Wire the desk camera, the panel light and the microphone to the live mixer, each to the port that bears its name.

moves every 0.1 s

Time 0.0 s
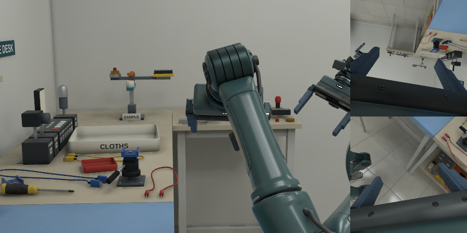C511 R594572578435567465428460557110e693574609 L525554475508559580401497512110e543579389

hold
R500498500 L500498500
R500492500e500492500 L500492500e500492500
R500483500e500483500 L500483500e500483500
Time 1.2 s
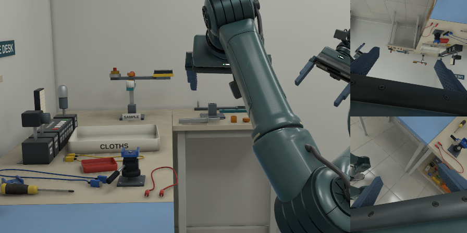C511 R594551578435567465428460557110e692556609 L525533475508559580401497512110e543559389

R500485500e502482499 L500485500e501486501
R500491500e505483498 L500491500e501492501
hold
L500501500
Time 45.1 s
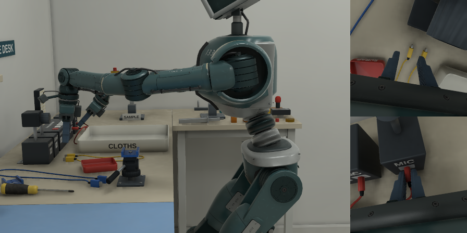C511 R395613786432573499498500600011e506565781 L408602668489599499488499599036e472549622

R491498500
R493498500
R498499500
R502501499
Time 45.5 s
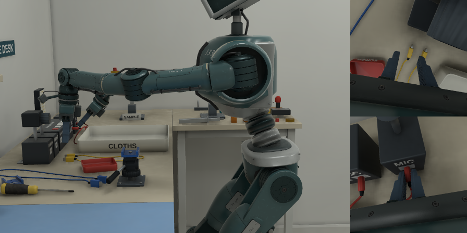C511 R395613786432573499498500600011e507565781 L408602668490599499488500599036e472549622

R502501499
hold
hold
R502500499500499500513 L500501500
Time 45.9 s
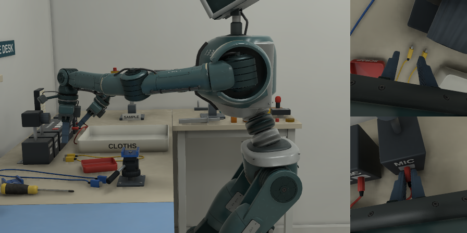C511 R395613786430572499499500600011e508565782 L407603668490599499488500599036e472549622

hold
R503496500500500500500 L500502501
R504491500 L499503501500501501500
R508481501 L499504501
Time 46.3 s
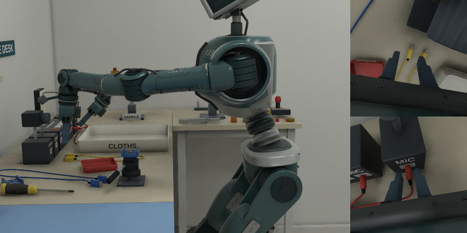C511 R396611786430572499499500600024e509565783 L407603668489599499489499599036e472550622

R513474499 L499503501500501501500
R517471493 L499503502
R520472483500499500500 L499503502500501501500
R521474467499498501500 L499504501
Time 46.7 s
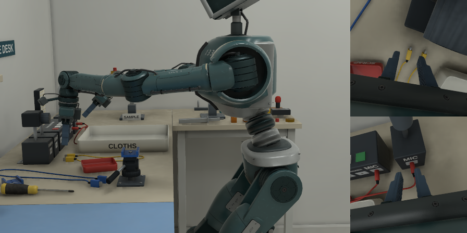C511 R403600783430572499498500600024e516559788 L407605669488599499490499599036e472550623

R521477454499497502500 L498504500499501501500
R521479445500496501500e511488507 L498503501
R521479441500496501500 L499503502500501501500
R520479440499496502500 L499503501
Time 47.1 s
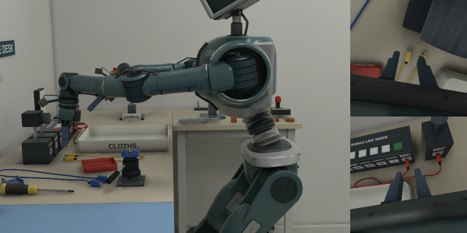C511 R412590762429570495494500600024e521554791 L406606670487599499491500600036e473551624

R520479439499496502500 L499504501500501501500
R520479440499496502500 L498503501
R521479440500496501500 L499503501500501501500
R520480443500496501500 L499503501
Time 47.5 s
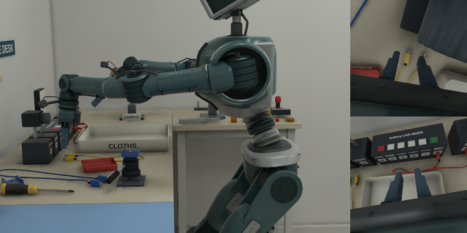C511 R421582737427568491488500599024e518556790 L406608670486599499492500600036e473552624

R518482447500496501500 L499504501500501501500
R514486460499497501500
R509491475 L500501501500500501500
R504496488
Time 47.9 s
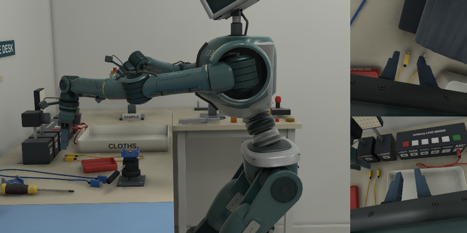C511 R427575720427567488485501599024e510559785 L406609670485599499493500600036e473552624

L500501500
hold
hold
L499505500
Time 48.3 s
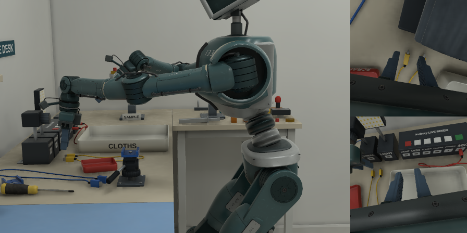C511 R427575719427567488484501599024e509559785 L406609670484599499493500600036e473552624

L499511499
L499517500
L499519500
L499518500
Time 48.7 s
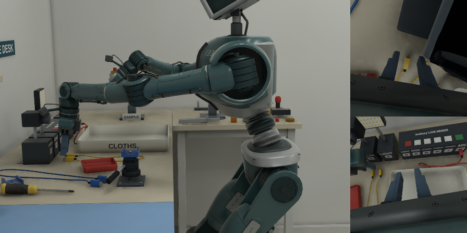C511 R427575719427567488484501599024e509559785 L405615670485599499493500600036e474555626

L499516499
L500512500
L500508500
hold
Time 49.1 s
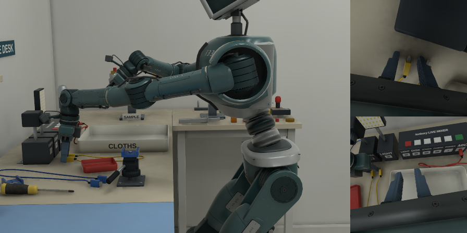C511 R427575719427567488484501599024e509559785 L405620670484599499493499600036e475556628

hold
L500500500
hold
R500500500500500500509 L500500500500500500464
hold
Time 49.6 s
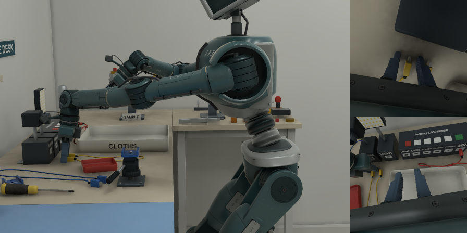C511 R427575719427567488484501599028e509559785 L405621670484599499493499600027e475557628

hold
hold
hold
hold
hold
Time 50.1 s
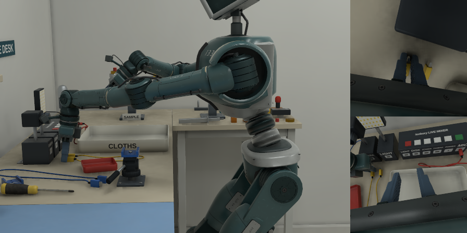C511 R427575719427567488484501599033e509559785 L405621670484599499493499600010e475557628

R500498498498500501500 L500495500
R500496495495500501500 L500489500
R500493491491501500500 L500479500
R499490488487502500500e500498501 L500471501
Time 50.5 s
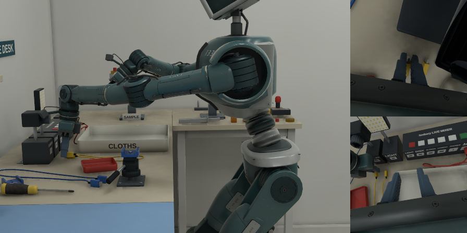C511 R427573716426565482485510598033e509560785 L405614670484599499493500600010e474555626

R499488486484502501500 L500464502501500500500
R499487486483502501500 L501462504504500501500
R499486485482502501500 L501459511511502502500
R499486485482502501500 L502456518517504503500
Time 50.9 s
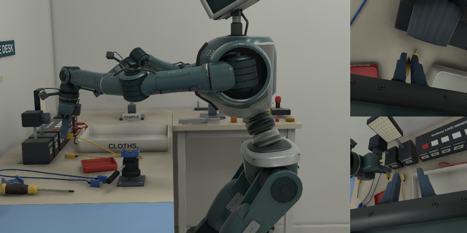C511 R426568710425558469488534593033e509560785 L405598673482598510495489599010e472549619

R499486485483502501500 L503453525523506505500e495500471
R499486485483502501500 L504450530527506506500e499507471
R499486485482502501500 L504449530529506507500
R499486485482502501500 L504450529529506507500
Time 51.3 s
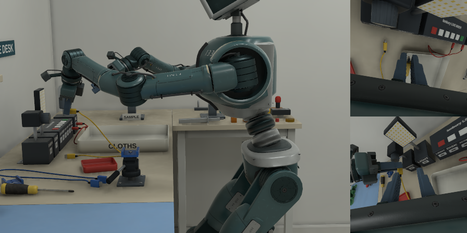C511 R426562704423548458490556582033e510562784 L407577685477585546505453588010e470551608

R498488485484502501500 L504454526526506506500
R495492483486502501500 L503461522522505505500
R491500482490501500500 L502475514514503503500
R488506481493500500500 L501486508508502502500
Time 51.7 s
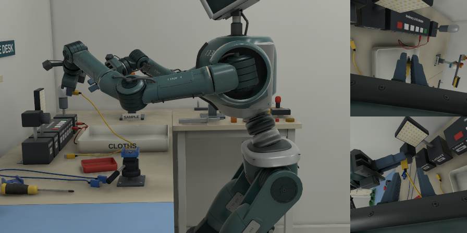C511 R423560697422539452492570571033e507567781 L408563692476568569513432572010e471553604

R489509485
R492509490
R496505495
hold
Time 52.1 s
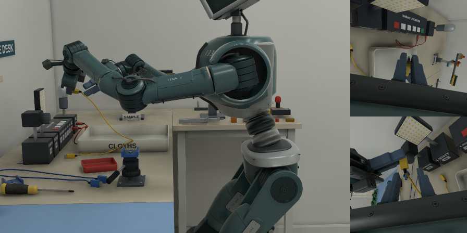C511 R420562693422538451491571570033e504571777 L408563693475567570514431571010e471554604

hold
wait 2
R495500497500500500497
R490500493500499500497
R486501491500498499500
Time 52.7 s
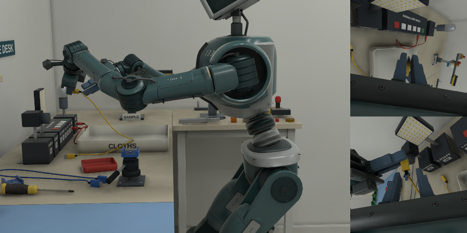C511 R419562692422538451491571570030e502572775 L408563693476567570514431571010e471554604

R484502491
R486502493
R490502496e494499496
hold
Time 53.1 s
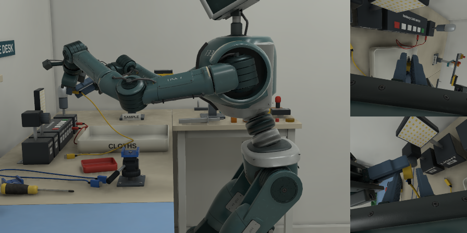C511 R413563689423539450491571570030e498572771 L408563693476567570514431571010e471554604

R499500500
hold
hold
R500500500500500500470
hold
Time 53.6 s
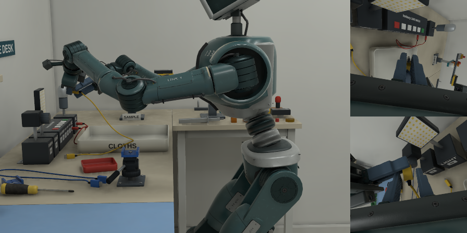C511 R413563689423539450491571570026e497572771 L408563693476567570514431571010e471554604

hold
hold
hold
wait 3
B500500495
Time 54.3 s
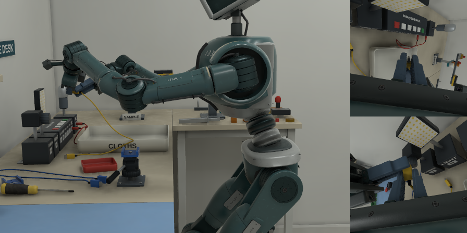C511 R413563689423539450490571570016e497572771 L408563693476567570514431571010e471554604

B498499481
B496497463
B495496448
B495495442
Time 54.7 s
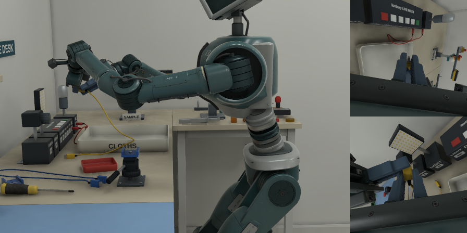C511 R417563703419539457497571570016e509572778 L413563708482567572521431569010e467554614

B495496446
B496497459
B498499477
hold
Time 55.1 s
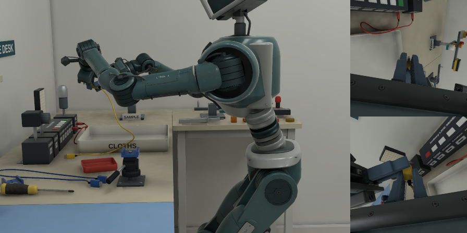C511 R425563721414539467505571570016e525572784 L421563726491567573529431567010e463554627

L499500499
hold
hold
L500500500
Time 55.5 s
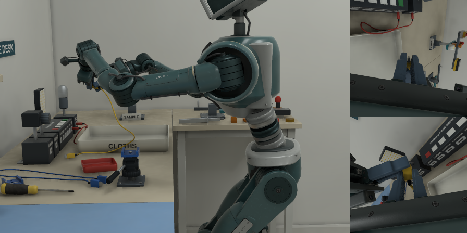C511 R425563721414539467505571570016e525572784 L421563726491567573529431567010e463554626

hold
hold
hold
hold
hold
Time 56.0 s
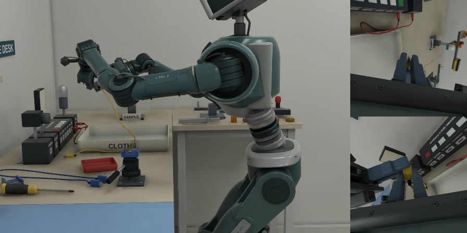C511 R425563721414539467505571570016e525572784 L421563726491567573529431566010e463554626

L500499499500500500526
L500497497
L501491490
R499499500501500500500 L502487484
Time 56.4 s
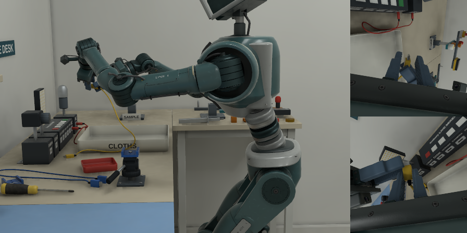C511 R425563722414539467506571570016e525572784 L421561724491567573529431567032e463553625

R494499502503500499500 L500489476497497499500
R488498504506500498500 L496498470493494497500
R480497506511500496500 L489515464487489496500
R475496507514500495500 L484533461481485494500
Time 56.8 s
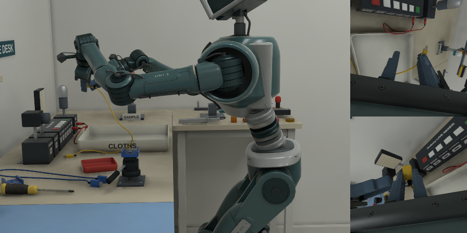C511 R419562723416546472508562578016e520569782 L419563710486577562518440578036e462551617

R472495509516500494500 L482544460478482493500
R472495509516499494500 L481548459476480492500
R474496507516499493500 L481549458475480493500
R478498503517498492500 L482548458475481494500
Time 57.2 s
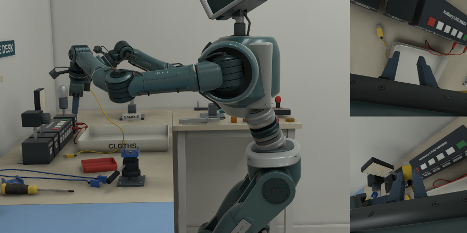C511 R407561726421559483512542590016e508560776 L411583693482594527489470595036e461549617

R486501493517495490500 L483548460477482495500
R494505484518492488500 L485547464479483496500
R501509478518491487500 L490544473484488497500
R504509476517491486500 L494540484489492498500
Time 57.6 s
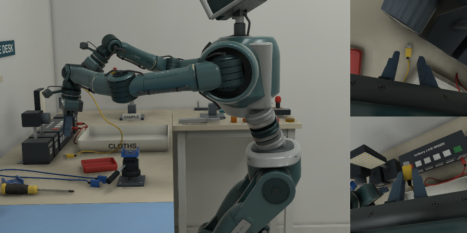C511 R405563720434575492506515599016e498552767 L405602680485599498468497595036e462551624

R504507480513492489500 L497531492
R503504487508495493500 L499519498
R502503494504498496500 L500509500500500500500
hold
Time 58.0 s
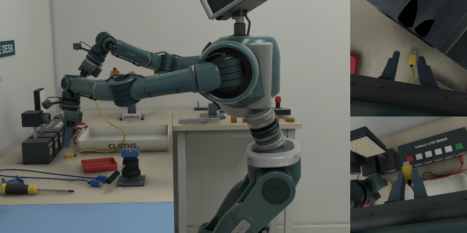C511 R406565715442582497501504600016e493547760 L405609679485599494466500594036e463554626

hold
hold
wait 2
L498505502500498500500
L497510505500495500500
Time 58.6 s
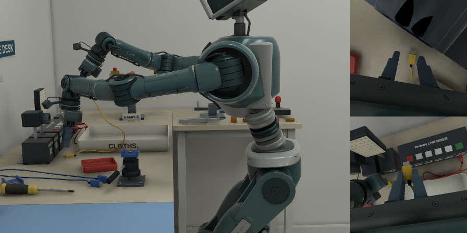C511 R406565715442582497501504600016e493547760 L404610679485599494465500594036e464554627

L497516507500494500500
L497518507500494500500
L498519504
L499517502
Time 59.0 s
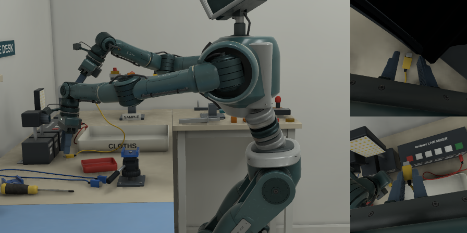C511 R406565715442582497501504600016e493547760 L403617682486599493458500591036e466556635

L499513500
L499508500
L500504500
hold
